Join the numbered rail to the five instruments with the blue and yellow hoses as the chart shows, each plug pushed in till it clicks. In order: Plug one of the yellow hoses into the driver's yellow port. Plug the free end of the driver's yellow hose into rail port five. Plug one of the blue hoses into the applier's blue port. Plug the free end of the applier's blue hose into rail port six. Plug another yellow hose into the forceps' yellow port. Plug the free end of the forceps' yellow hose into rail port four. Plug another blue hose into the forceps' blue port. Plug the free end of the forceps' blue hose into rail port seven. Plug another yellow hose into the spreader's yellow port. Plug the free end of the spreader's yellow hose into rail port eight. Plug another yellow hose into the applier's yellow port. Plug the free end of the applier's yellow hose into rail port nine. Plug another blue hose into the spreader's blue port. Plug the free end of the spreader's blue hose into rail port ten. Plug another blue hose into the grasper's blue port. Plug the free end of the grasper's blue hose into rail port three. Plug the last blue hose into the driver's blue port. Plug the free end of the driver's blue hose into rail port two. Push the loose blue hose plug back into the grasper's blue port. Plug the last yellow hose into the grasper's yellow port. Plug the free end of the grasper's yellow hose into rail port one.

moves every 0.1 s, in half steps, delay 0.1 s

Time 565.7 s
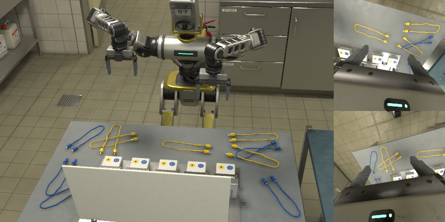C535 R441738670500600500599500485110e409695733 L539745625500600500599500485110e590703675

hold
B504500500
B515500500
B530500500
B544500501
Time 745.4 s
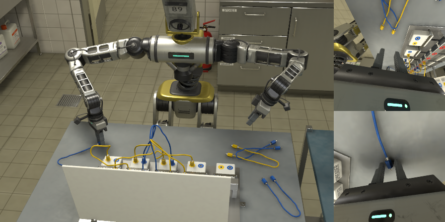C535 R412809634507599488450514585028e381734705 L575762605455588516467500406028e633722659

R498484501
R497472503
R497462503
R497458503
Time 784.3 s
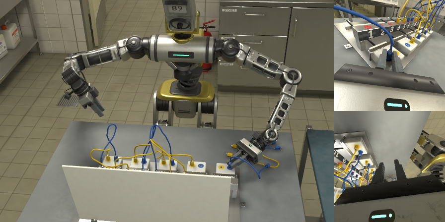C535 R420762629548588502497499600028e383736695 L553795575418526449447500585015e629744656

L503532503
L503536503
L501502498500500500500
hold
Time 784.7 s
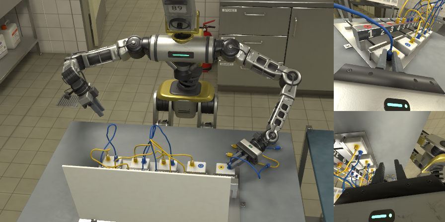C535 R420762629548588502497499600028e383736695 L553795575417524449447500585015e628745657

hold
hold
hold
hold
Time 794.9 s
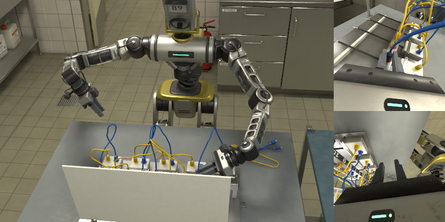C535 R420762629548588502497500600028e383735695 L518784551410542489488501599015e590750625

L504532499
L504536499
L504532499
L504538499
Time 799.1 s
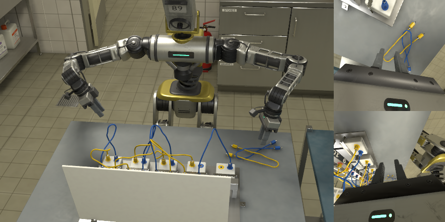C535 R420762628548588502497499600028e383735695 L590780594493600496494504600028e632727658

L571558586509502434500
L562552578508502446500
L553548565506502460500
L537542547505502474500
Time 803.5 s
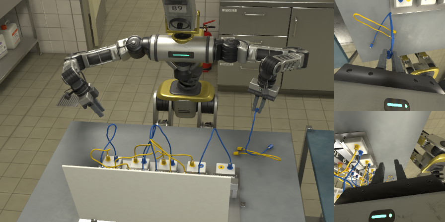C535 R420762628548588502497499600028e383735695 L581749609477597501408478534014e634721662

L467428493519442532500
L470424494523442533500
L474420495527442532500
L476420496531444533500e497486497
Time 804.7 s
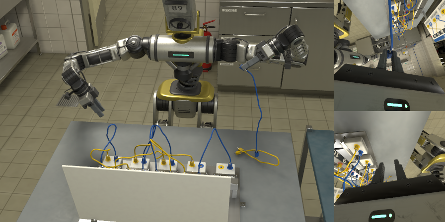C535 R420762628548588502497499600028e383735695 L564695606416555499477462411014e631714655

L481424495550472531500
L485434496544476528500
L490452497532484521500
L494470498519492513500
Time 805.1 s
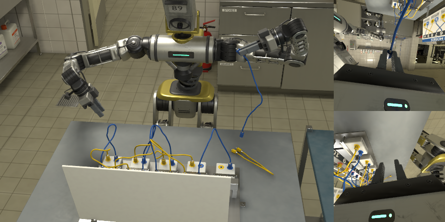C535 R420762628548588502497499600028e383735695 L560679605406535497501494400014e630712653

L496486499511496507500
hold
hold
hold
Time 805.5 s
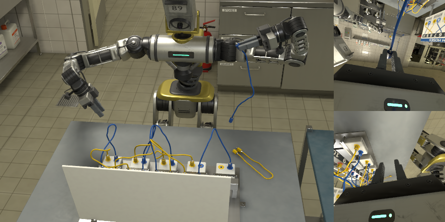C535 R420762628548588502497499600028e383735695 L559676605405531497504501400014e629712653

hold
hold
hold
hold
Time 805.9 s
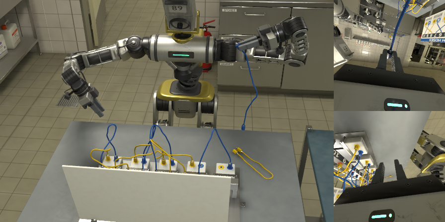C535 R420762628548588502497499600028e383735695 L559676605405531497504500400014e629712653

hold
hold
hold
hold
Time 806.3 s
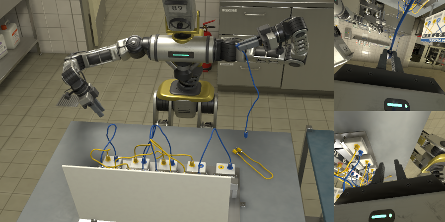C535 R420762628548588502497499600028e383735695 L559677605405531497504500400014e629712653

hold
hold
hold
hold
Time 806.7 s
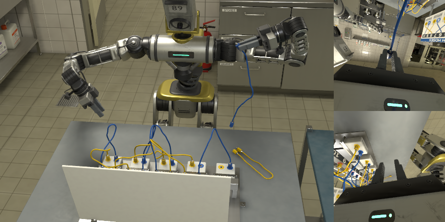C535 R420762628548588502497499600028e383735695 L559677605405531497504500400014e629712653

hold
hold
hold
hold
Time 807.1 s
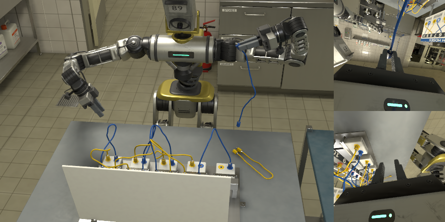C535 R420762628548588502497499600028e383735695 L559676605405531497504500400014e629712653

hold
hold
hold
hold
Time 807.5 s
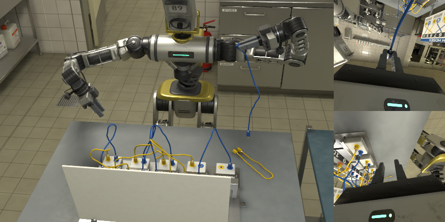C535 R420762628548588502497499600028e383735695 L559676605405531497504500400014e629712653

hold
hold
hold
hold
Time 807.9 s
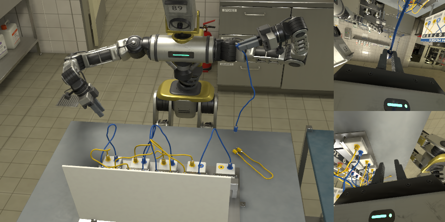C535 R420762628548588502497499600028e383735695 L559676605405531497504500400014e629712653

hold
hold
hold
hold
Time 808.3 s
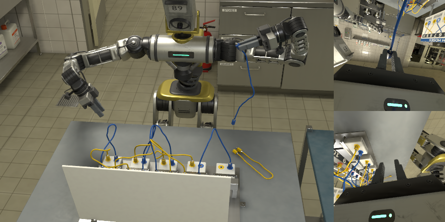C535 R420762628548588502497499600028e383735695 L559676605405531497504500400014e629712653

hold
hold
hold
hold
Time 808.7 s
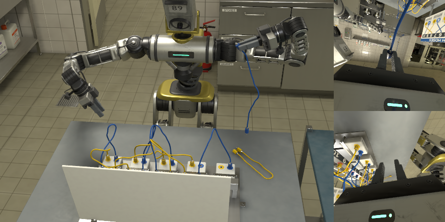C535 R420762628548588502497499600028e383735695 L559676605405531497504500400014e629712653

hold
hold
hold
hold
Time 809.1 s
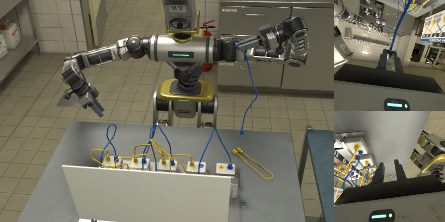C535 R420762628548588502497499600028e383735695 L559676605405531497504500400014e629712653

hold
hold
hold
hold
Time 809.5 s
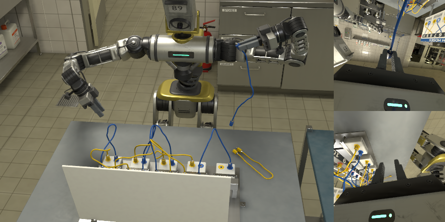C535 R420762628548588502497499600028e383735695 L559676605405531497504500400014e629712653

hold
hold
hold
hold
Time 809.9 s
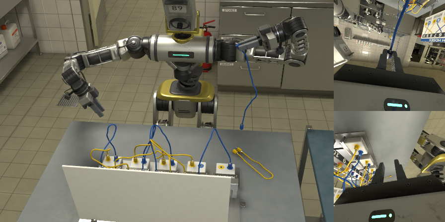C535 R420762628548588502497499600028e383735695 L559677605405531497504500400014e629712653

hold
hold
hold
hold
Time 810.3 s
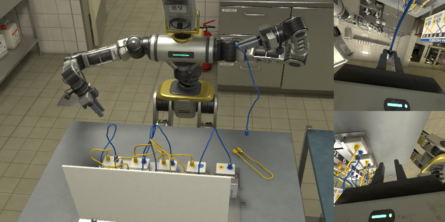C535 R420762628548588502497499600028e383735695 L559676605405531497504500400014e629712653

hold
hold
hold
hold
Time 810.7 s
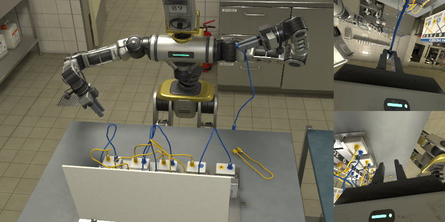C535 R420762628548588502497499600028e383735695 L559676605405531497504500400014e629712653

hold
L493512502
L484530504
L473554508
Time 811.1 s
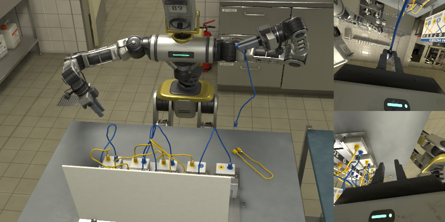C535 R420762628548588502497499600028e383735695 L558678606405531497504500400014e630713654

L460574512
L451592514
L447600515498500499500
L444602517492500498500
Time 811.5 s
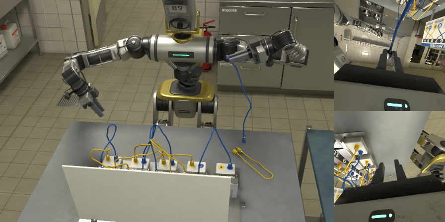C535 R420762628548588502497499600028e383735695 L549696608405531497504500400014e634719661

L448598516484502498500
L456592511472502495500
L464584505456504493500
L473578501445506490500
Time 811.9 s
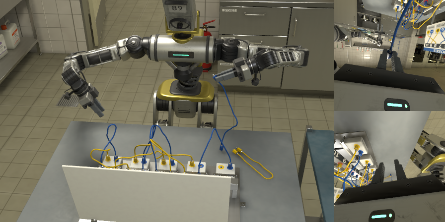C535 R420762628548588502497499600028e383735695 L538717611406533492502483401014e636721666

L483576495437506488500
L487574493434506485500
L487574493434506483500
L487576493435508479500
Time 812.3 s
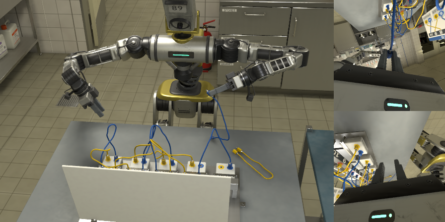C535 R420762628548588502497499600028e383735695 L534732610408535482495445417014e637722669

L490576491435508479500
L490576491438510478500
L490574491440508476500
L492566492446508476500
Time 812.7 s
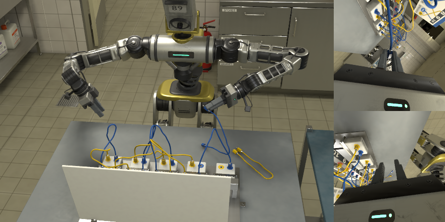C535 R420762628548588502497499600028e383735695 L531751608413537469477412459014e636725668

L493556494454506478500
L495550495460506479500e496506484
L495548495464506480500e495510486
L495544495464506480500e493522488
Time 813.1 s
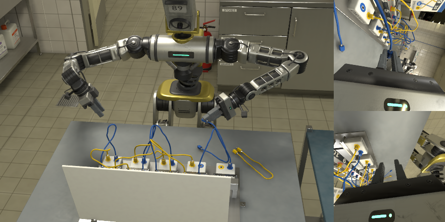C535 R420762628548588502497499600028e383735695 L529764607417539460461408492014e635728664

L495546495464506480500e494532492
L494548492460506477500e491544494
L492556490456508472500
L491560485450510469500
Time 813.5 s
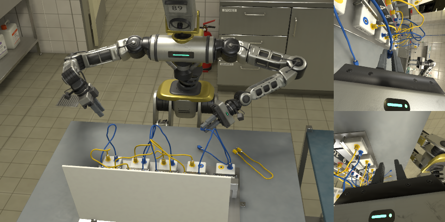C535 R420762628548588502497499600028e383735695 L527775606421540453447418520014e633737662

L492554473445510463500
L492540459444510461500
L492526442447510457500
L493516430449510456500
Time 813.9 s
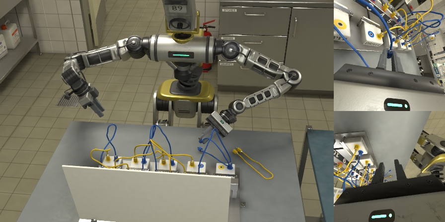C535 R420762628548588502497499600028e383735695 L525785598428540443431450553014e627752661

L492508426453510457500
L493506432460508463500e466534473
L494510445472506474500e470530482
L498514460482504483500e478522488
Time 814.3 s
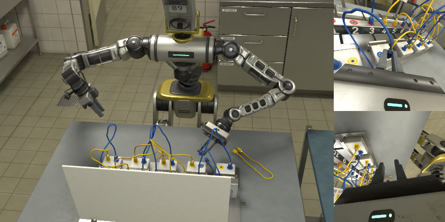C535 R420762628548588502497499600028e383735695 L524787583436540435427492567014e620759655

L500514477e486516496
L498514491e491516504
L499510498498500499500
L500506500
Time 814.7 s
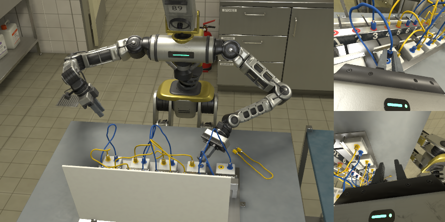C535 R420762628548588502497499600028e383735695 L523790579437539433427500569014e618763655

L500502500500500500500
L500500500
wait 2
L499502502
L501504502e498510508
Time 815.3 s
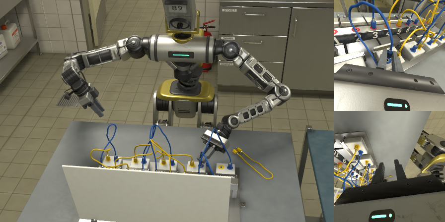C535 R420762628548588502497499600028e383735695 L523791579437539433427500568014e618763655

L501506502e495516511
L499510502
L500510500500498500500
L500510500e494514509
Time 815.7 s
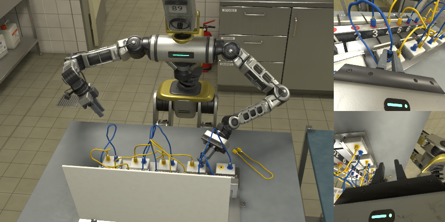C535 R420762628548588502497499600028e383736695 L523793579437539433427500568014e617766657

L500510500e493514511
L499514502e493512511
L501516502e494510509
L501518502e496512509
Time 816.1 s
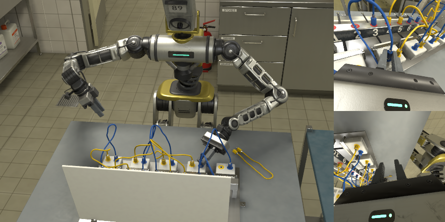C535 R420762628548588502497499600028e383735695 L523794579437538432427501568014e615768660

L501522502e494512507
L501524502e494512507
L501528502e494512507
L501532502e494510509
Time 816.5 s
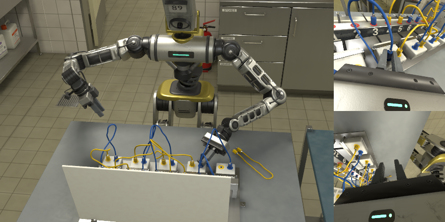C535 R420762629548588502497499600028e383736695 L524795579437537432427501568014e614771662

L503536503e494510509
L503532505e494510507
L503536505e494512507
L501502498500500500500e500500500
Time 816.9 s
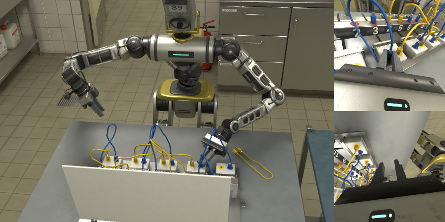C535 R420762629548588502497500600028e383735695 L524796579437535431427501568014e613773664

hold
hold
R500500500
hold
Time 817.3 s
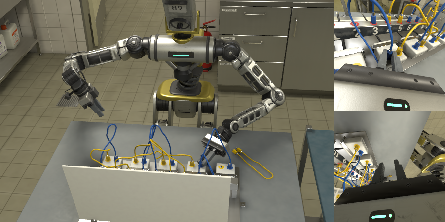C535 R420762628548588502497499600028e383735695 L524796579436535431427501568014e614773663

hold
L501506498
L501508498
L501510498
hold
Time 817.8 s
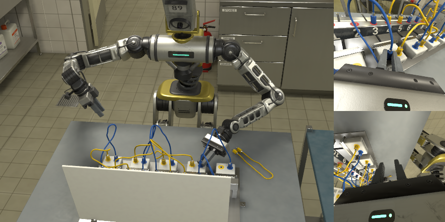C535 R420762628548588502497499600028e383735695 L524796579436534431427501568014e613773664

hold
L501508498e493508504
L501506498502500499514e492510506
Le495506503
hold
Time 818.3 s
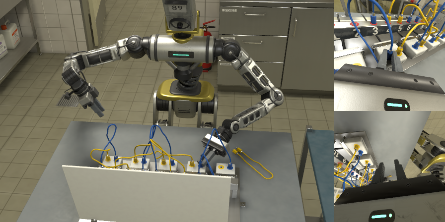C535 R420762628548588502497499600028e383735695 L524796579436535431427501568027e613774664

hold
L500500500
L504498507
L512492516
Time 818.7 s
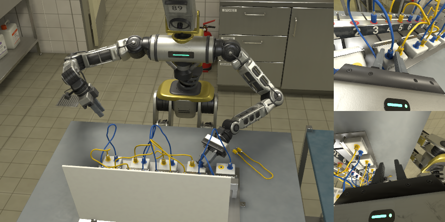C535 R420762628548588502497499600028e383735695 L524796579436535432427501568028e613774665

L522478526
L526466534501500498500
L523460537505500495500
L518460536511500488500
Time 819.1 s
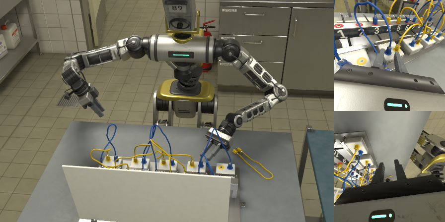C535 R420762628548588502497499600028e383735695 L529790586437538432427501568028e620769669

L511470530520502478500
L504484524530502471500
L503502521539504462500
L503514521542506457500
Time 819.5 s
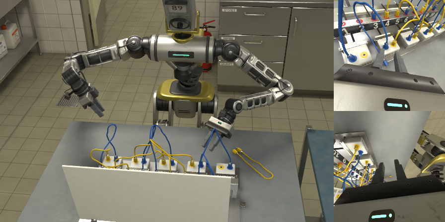C535 R420762628548588502497499600028e383735695 L531786592447564444428502570028e621761660

L505518522544506456500
L504516524546504456500
L504514524542504459500
L504512524534504465500
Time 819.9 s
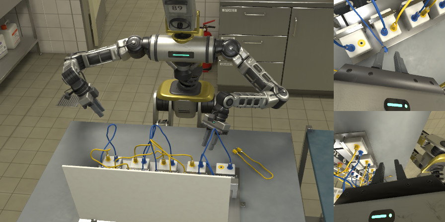C535 R420762628548588502497499600028e383735695 L532789597471591471432501573028e610760643

L503510521525502475500
L499508518516502486500
L499506512508502492500
L498504506
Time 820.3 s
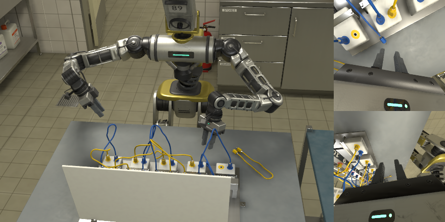C535 R420762628548588502497499600028e383735695 L532791601483597485433500574028e604760638

L499502504
hold
hold
hold
L500490494502488501500
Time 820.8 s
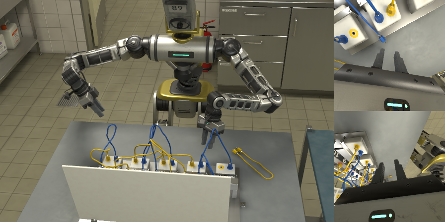C535 R420762628548588502497499600028e383735695 L532791602483597485433500574028e604760638

L499480487504476499500
L497470479509460498500e475482471
L497470472513446497500e475462461
L497496470514438495500e482456464
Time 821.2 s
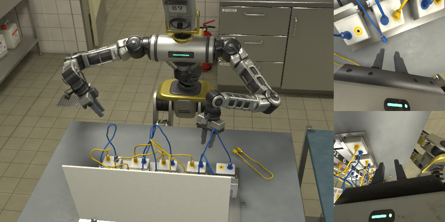C535 R420762628548588502497499600028e383735695 L531786598488598486418497557028e600756632

L499528473512436493500e481476477
L500552475510438494500e478506490
L499564479507446496500
L500564485505464495500
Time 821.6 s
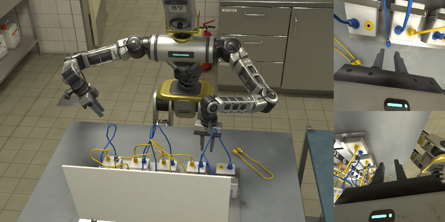C535 R420762628548588502497499600028e383735695 L531793592497600492401498512028e595755629

L501554490501480496500
L500544494
L499536496
L501526498499500502500
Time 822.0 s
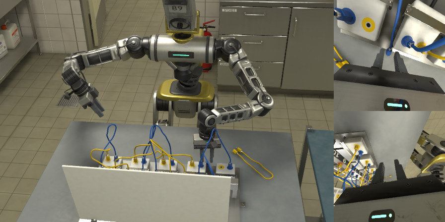C535 R420762628548588502497499600028e383735695 L531805590500600493400500499028e593759630

L500516500500500500472
L500508500500500500500
hold
hold
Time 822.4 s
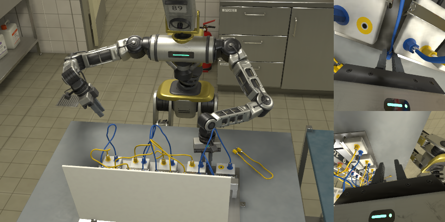C535 R420762628548588502497499600028e383735695 L531808590500600493400500498015e593759631

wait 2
L500494500
L500484500499502502500
L500460500498508506500
L499436502497516510500
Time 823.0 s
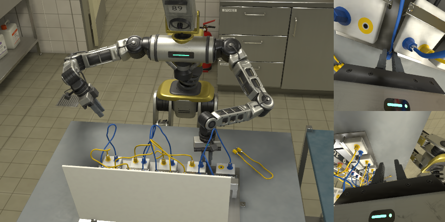C535 R420762628548588502497499600028e383735695 L531803590498600493400498501015e594758630

L501412504495526517500
L501394504493536525500
L501384504490544530500
L501380504486548531500
